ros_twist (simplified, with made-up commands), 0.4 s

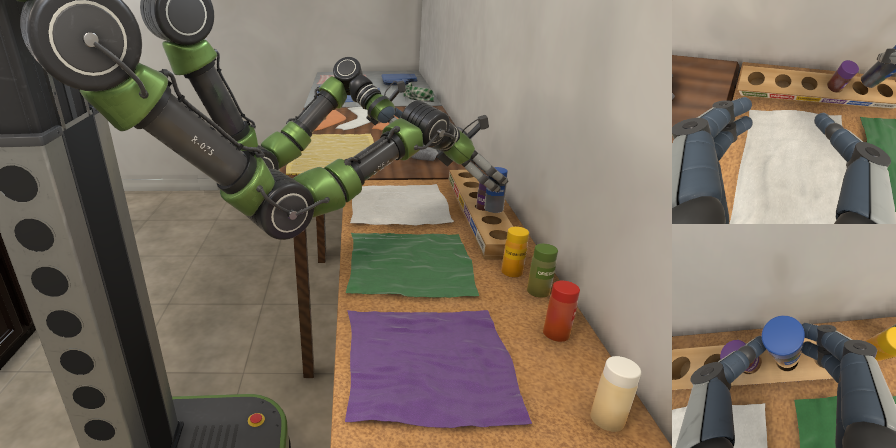R 746 147 962, 77 -5 -64, -7 -100 1, 35, tips 0 -27 145, 12 25 146, -12 26 146. L 607 370 993, 77 -5 -64, -6 -100 0, 69, tips 0 43 146, 12 -43 146, -12 -43 146. Base. Camera 378 -862 1369, 1 89 -45, 100 -3 -2

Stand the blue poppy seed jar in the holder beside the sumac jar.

right_twist: {linear: {x: 0.000, y: 0.001, z: -0.009}, angular: {x: 0.00, y: 0.00, z: 0.00}}
right_gripper: {position: 0.020}
right_thumb: {thumb_x: 0.000, thumb_y: 0.000, thumb_z: 0.000}
right_index: {index_x: 0.000, index_y: 0.000, index_z: 0.000}
right_middle: {middle_x: 0.000, middle_y: 0.000, middle_z: 0.000}
left_twist: {linear: {x: 0.000, y: 0.000, z: 0.000}, angular: {x: 0.00, y: 0.00, z: 0.00}}
left_gripper: {position: 0.070}
left_thumb: {thumb_x: 0.000, thumb_y: 0.000, thumb_z: 0.000}
left_index: {index_x: 0.000, index_y: 0.000, index_z: 0.000}
left_middle: {middle_x: 0.000, middle_y: 0.000, middle_z: 0.000}
cmd_vel: {linear: {x: 0.000, y: 0.000}, angular: {z: 0.000}}
